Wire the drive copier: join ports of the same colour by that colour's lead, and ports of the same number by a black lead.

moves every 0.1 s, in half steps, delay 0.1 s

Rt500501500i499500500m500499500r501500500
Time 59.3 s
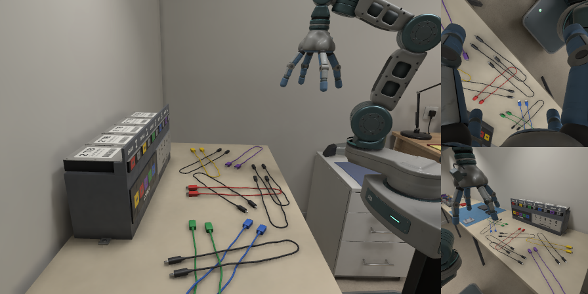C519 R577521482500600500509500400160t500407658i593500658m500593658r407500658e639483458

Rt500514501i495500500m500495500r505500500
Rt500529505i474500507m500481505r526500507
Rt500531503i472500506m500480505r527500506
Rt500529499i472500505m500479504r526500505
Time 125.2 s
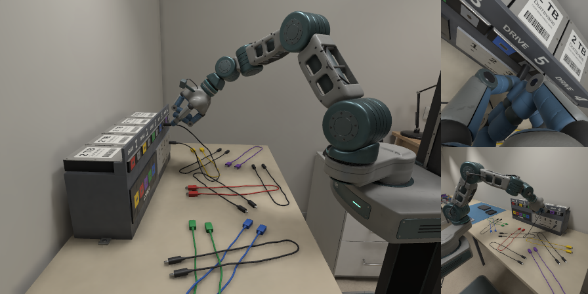C519 R463559487430572503504500600000t500499653i477500595m500513656r516500625e555486441

hold
Rt500498500m500501501
Rm500502501
Rm500502501
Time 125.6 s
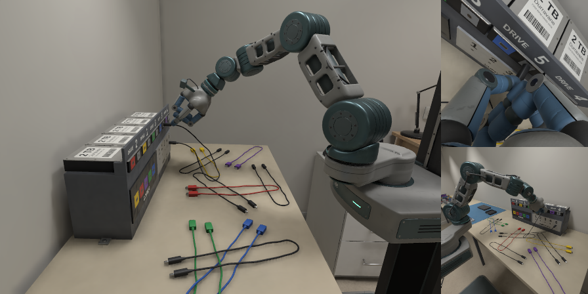C519 R463559488430572503504500600000t500497654i477500595m500514657r516500625e555486442

Rt500498500m500502501
R498500498t500498501i499500501
Rt500497501
Rt500497501
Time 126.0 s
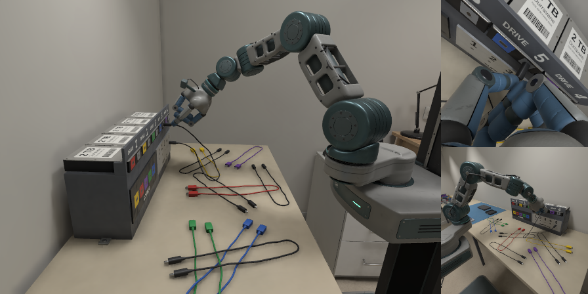C519 R464559488430572503504500600002t500495654i477500595m500515657r516500625e555486442

hold
Rt500497501
Rt500497501
Rt500497501
Rt500497501
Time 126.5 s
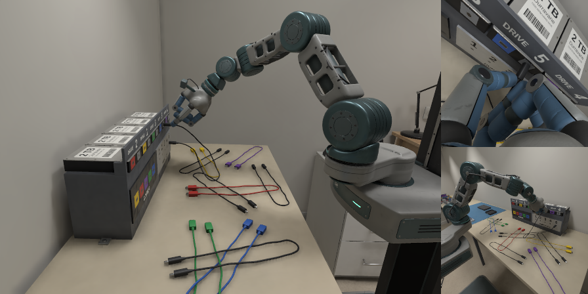C519 R463559488430572503504500600006t500490655i477500595m500515657r516500625e555486442

Rt500497501
R504496500t500495502i499500503r504500495
R522480502
R544468500t500497501
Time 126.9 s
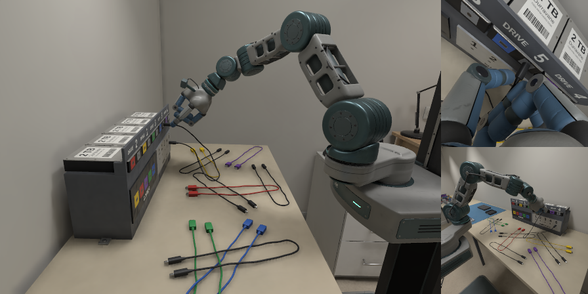C519 R465558488430572503505500600011t500486657i477500595m500515657r516500625e557485441

R558484481
R560514459500498498500
R551540440500496496500
R546556436500496496500
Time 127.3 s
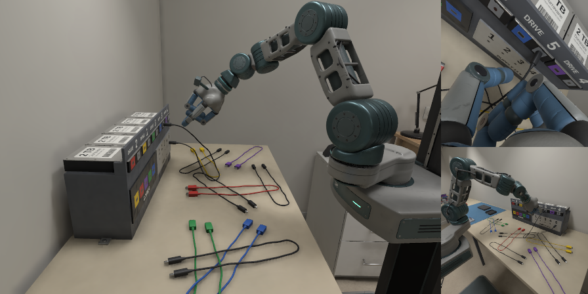C519 R477559480431572502503500600012t500485658i477500595m500515657r516500625e564481434

R544562436500496496500
R544562434498496496500
R544562434498496496500e522504476
R544562434500496496500
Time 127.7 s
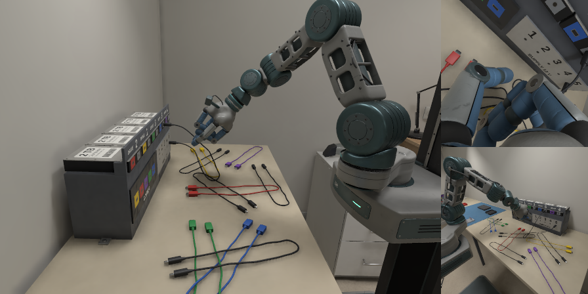C519 R486572466433574500500500600012t500484658i477500595m500515657r516500625e569480428

R544562434500496496500
R544562436500498496500
R542560437500498496500
R539554439500496496500
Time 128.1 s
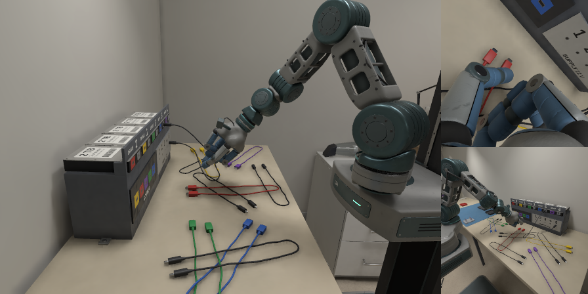C519 R496586452434575499498499600012t500484658i477500595m500515657r516500625e572481425

R530544452
R523532468
R512516483
hold
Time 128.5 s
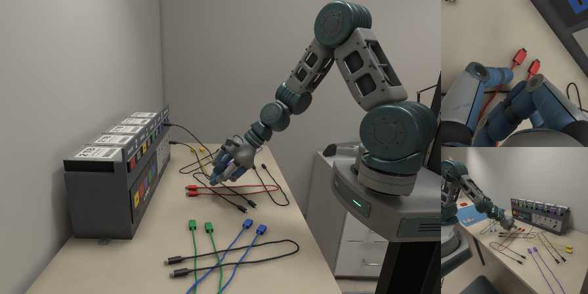C519 R501593444435576498497499600012t500484658i477500595m500515657r516500625e572483424

hold
hold
R480514502498500498500
R461528505
R455538504
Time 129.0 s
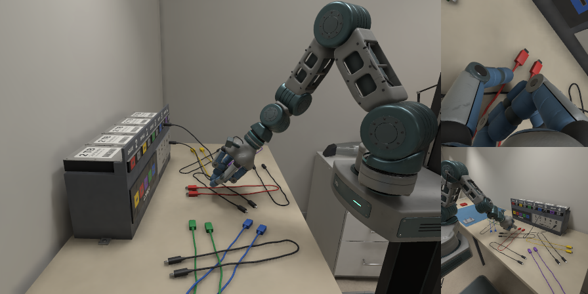C519 R498595445436577498497500600012t500484658i477500595m500515657r516500625e568485426

R462538503500500498500
R474536500
R484530501500500500500e483526509
R494516501
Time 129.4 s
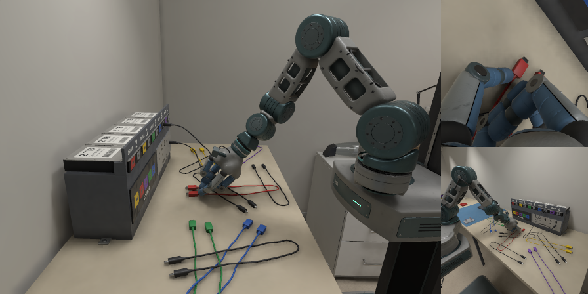C519 R491603445437577497496500600012t500484658i477500595m500515657r516500625e561491429

hold
Rt500499500m500502501
hold
Rt500510498m500490497
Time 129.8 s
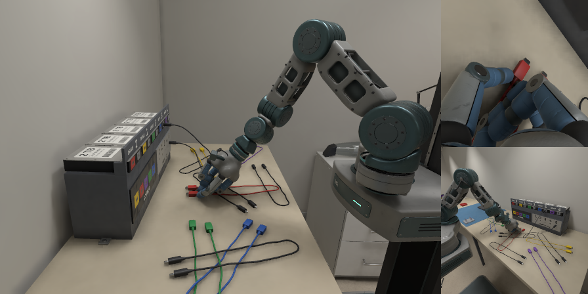C519 R490603445436577498496500600011t500484657i477500595m500515657r516500625e561492429

Rt500523490m500477486
Rt500521490
hold
Rm500480486
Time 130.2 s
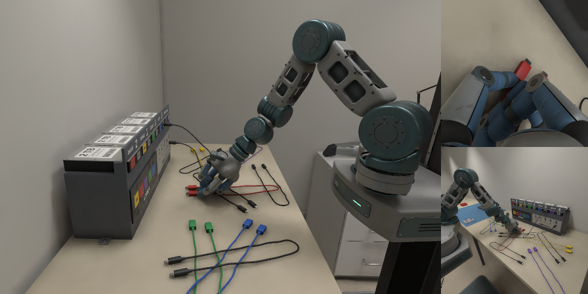C519 R490604445436577497496500600000t500492656i477500595m500511656r516500625e561492429

hold
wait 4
R520490502
R542476502
R554464503
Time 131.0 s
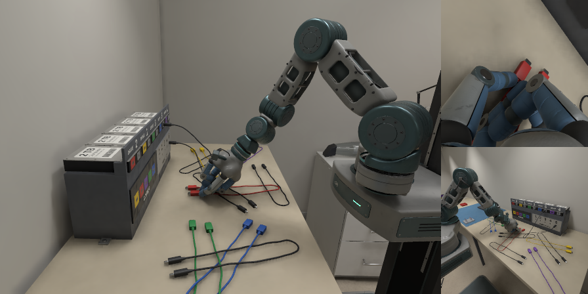C519 R495601445436577498497500600000t500493656i477500595m500511656r516500625e564489429

R556460501
R542462502
R524466500
R510482501
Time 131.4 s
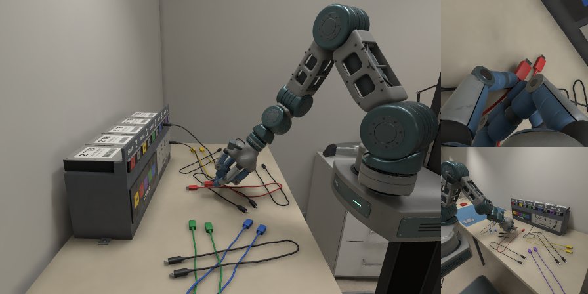C519 R504593446436577498496500600000t500493656i477500595m500511656r516500625e573483425

hold
hold
R500500500
R500494498
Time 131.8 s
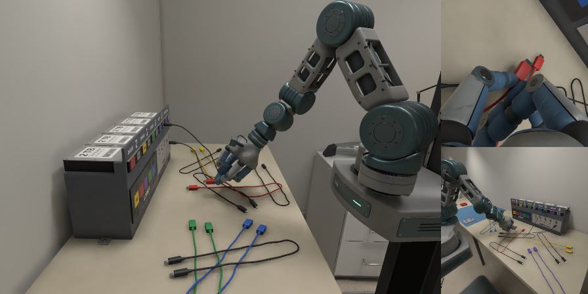C519 R504593446436577497496500600000t500493656i477500595m500511656r516500625e573482425

R506470495500500502500
R511446485500500504500
R500448454501502506500
R483466422501502508500
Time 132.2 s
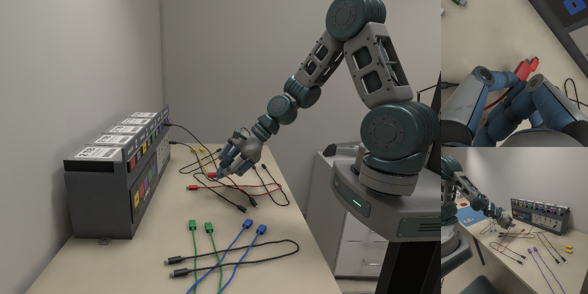C519 R505584441434575498497500600000t500493656i477500595m500511656r516500625e578477418

R470482405
R466492403500500504500
R462498406500500504500e499498448
R457500412500500504500
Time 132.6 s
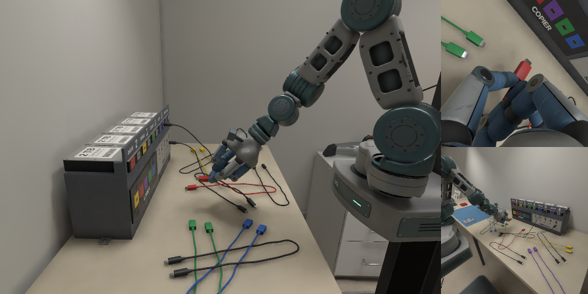C519 R498582421432573499498500600000t500493656i477500595m500511656r516500625e579476406

R448500433
R436500456500502502500
R431502480
R432502492500500502500
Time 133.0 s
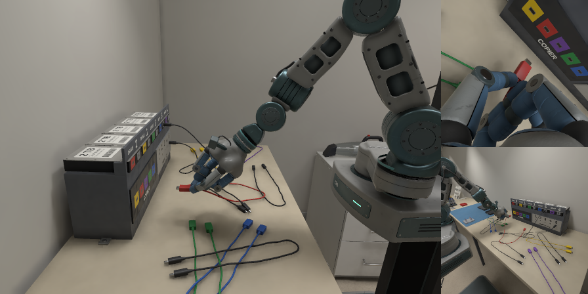C519 R485582411431572499499500600000t500493656i477500595m500511656r516500625e572478401

R436502498
R438502501
R444502501
R454502502
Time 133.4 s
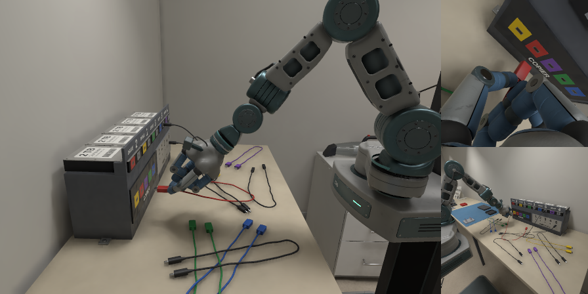C519 R471583411430572499498500600000t500493656i477500595m500511656r516500625e563482402

R474502502
hold
hold
hold
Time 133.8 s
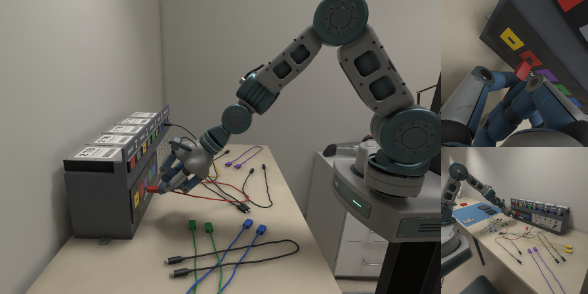C519 R468583411430572499498500600000t500493656i477500595m500511656r516500625e560483402

R496504502502500500500
R492506503504500500500
R488508505504500500500
R488508505
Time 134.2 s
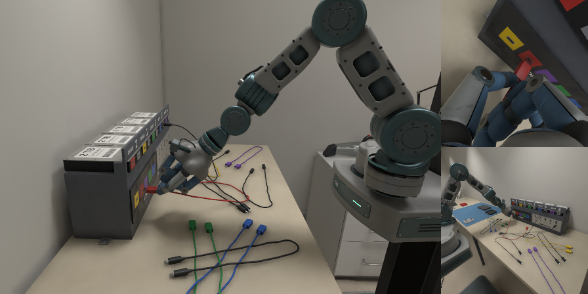C519 R466584411430571500498498600000t500493656i477500595m500511656r516500625e559484402

hold
R498502502
hold
hold
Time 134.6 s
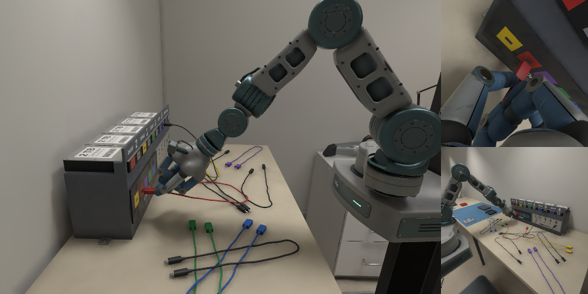C519 R466585412430571501498497600000t500493656i477500595m500511656r516500625e558484402

R496498500
R494498499
R488498499
R482498500
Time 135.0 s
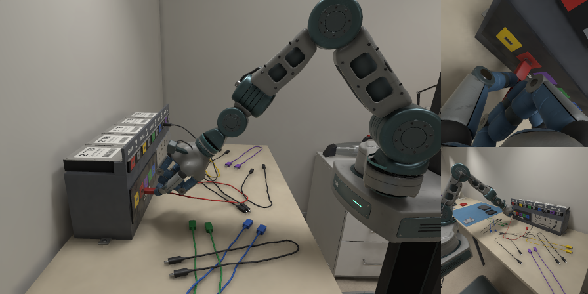C519 R465585412430572501498497600000t500493656i477500595m500511656r516500625e558484402

R478498500
R474498502
R474496500
hold
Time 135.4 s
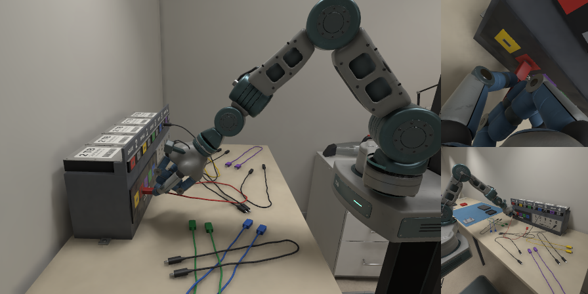C519 R463585412431572501498498600000t500493656i477500595m500511655r516500625e556485402

R484498501
hold
R486498501i500500501r502500497
R496498502t500509495m500487492
R508498501
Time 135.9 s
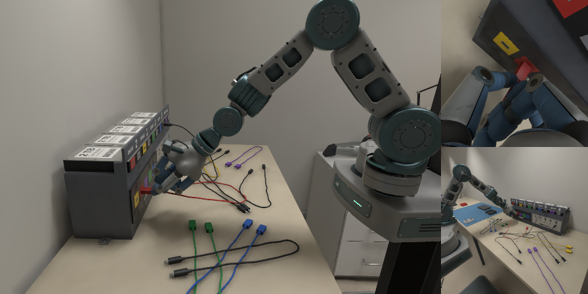C519 R463584412431572501498497600000t500493656i477500595m500511655r516500625e556485402

R508500501r502500498
hold
hold
R504500500
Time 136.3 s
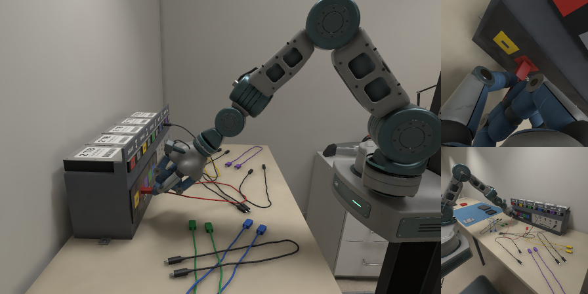C519 R464584412430571501498497600000t500493656i477500595m500511655r516500625e557484402

Rt500498500m500501500
hold
hold
Rt500497501m500502501
Rt500496502m500501501
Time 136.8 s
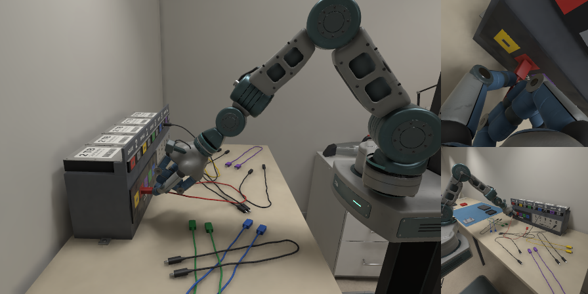C519 R464584412430571501498497600003t500491656i477500595m500512655r516500625e557484402

Rm500500501
Rt500497501
hold
hold
Rm500500501
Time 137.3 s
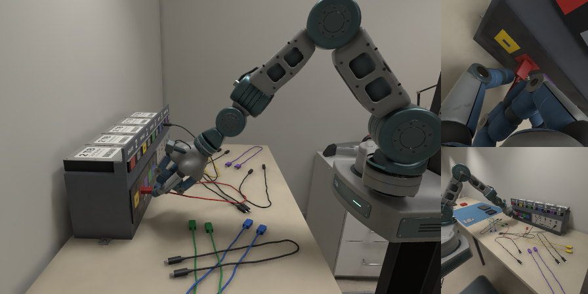C519 R464584412430571501498497600008t500486658i477500595m500513657r516500625e557484402

hold
Rm500501501
hold
R506498501i499500503r504500495
R530490501
R560482501e553478493
R586480503
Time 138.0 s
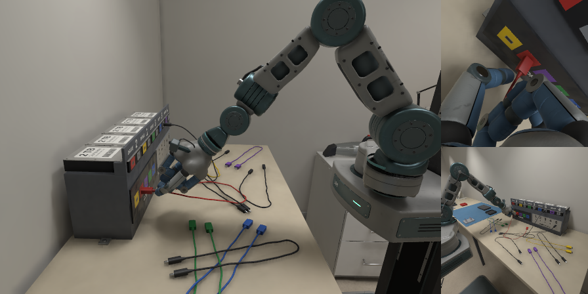C519 R471582412430571501498497600008t500486658i477500595m500513657r516500625e563482401

R598484507
R586498532500500498500
R569510558498498496500
R547522582498498496500
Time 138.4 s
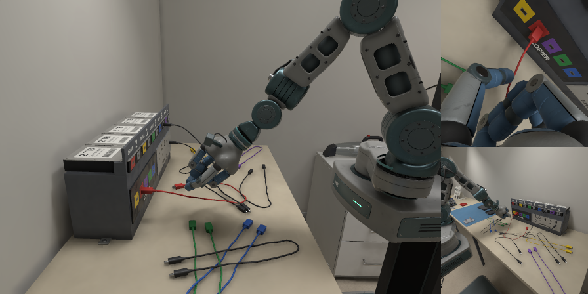C519 R489581418431572500498497600008t500486658i477500595m500513657r516500625e574477404

R530528595499496494500
R523532600499496494500
R523530602499496494500e487526575
R524530598498496496500
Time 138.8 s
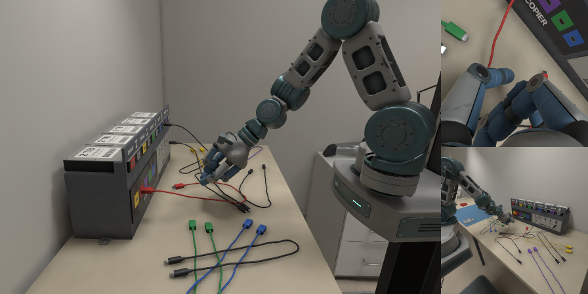C519 R495588438433575498495499600008t500486658i477500595m500513657r516500625e571480419

R522528590498498496500
R516522572498498496500
R512514551
R508508527
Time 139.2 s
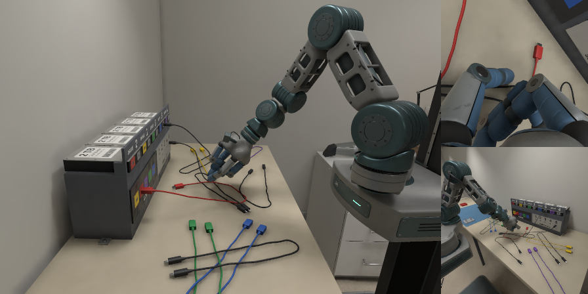C519 R499592454435576496493500600008t500486658i477500595m500513657r516500625e570485431

hold
hold
hold
R481504506500490498500
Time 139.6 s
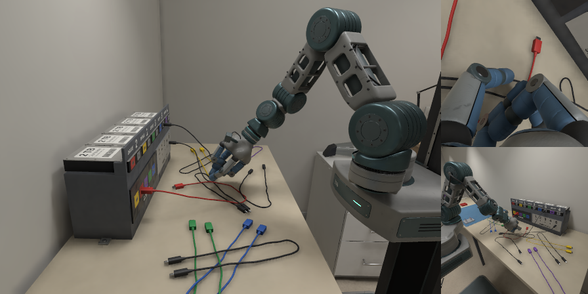C519 R499593455435576496493500600008t500486658i477500595m500513657r516500625e570485432

R463510511500480498500
R448516516500474500500
R442516519500472500500
R440516519500470500500
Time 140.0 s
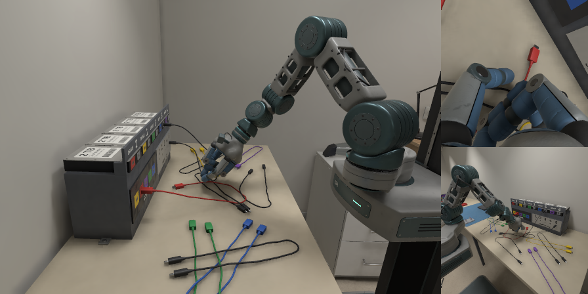C519 R490596458438577485476500597008t500486658i477500595m500513657r516500625e562491440

R442518517500470500500
R451522514500474500500
R459524508500480502500
R472528504500490502500
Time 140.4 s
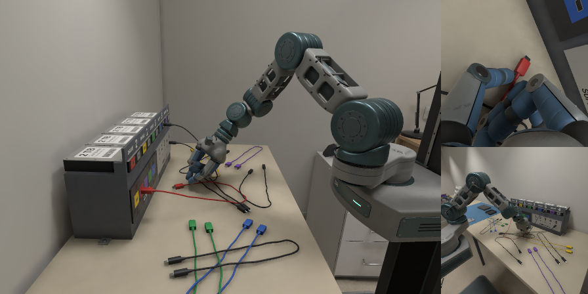C519 R479600460442577473458500591008t500486658i477500595m500513657r516500625e552499449

R484526499
R494516497
hold
Re504506496
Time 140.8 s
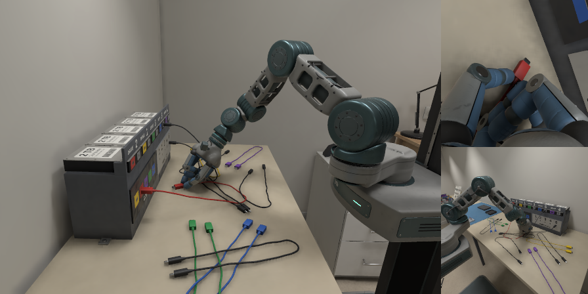C519 R477603460442577472456500590008t500486657i477500595m500513657r516500625e550502450

Rm500501501
Rm500502501
R500504500t500510497m500489495
Rt500523488m500479487
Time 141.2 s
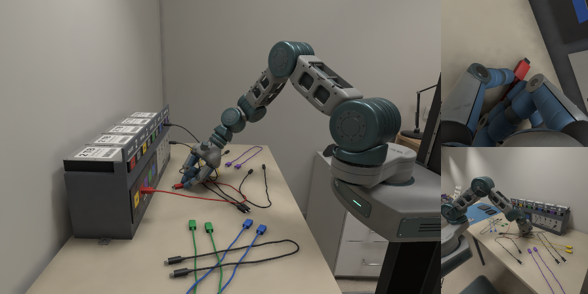C519 R477603460442576472456500590005t500488657i477500595m500512657r516500625e550503450

Rt500520489m500481488
Rt500517490m500482488
hold
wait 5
R519490510
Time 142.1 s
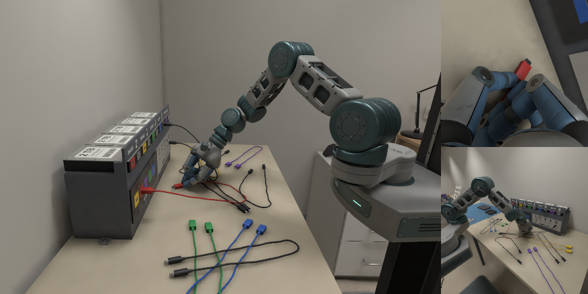C519 R477604460442577472456500590000t500493656i477500595m500511656r516500625e550503450

R538476519
R550464524
R550462526m500479487
R536462519
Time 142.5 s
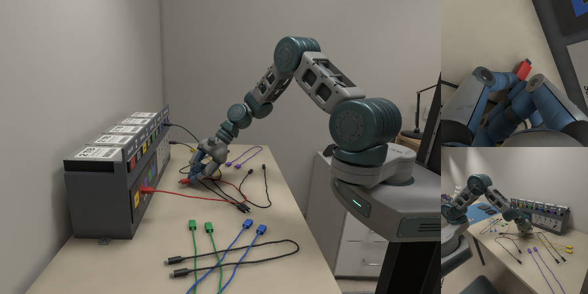C519 R485598464442577473457499590000t500494656i477500595m500512657r516500625e557497450

R521466512t500514491
R510480505
hold
hold
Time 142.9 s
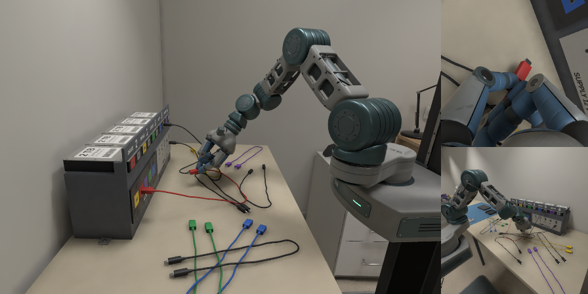C519 R489593466442577472457500590000t500494656i477500595m500512657r516500625e560494449

hold
R530484499500504500500
R559464495502510502500
R570442482504516504500
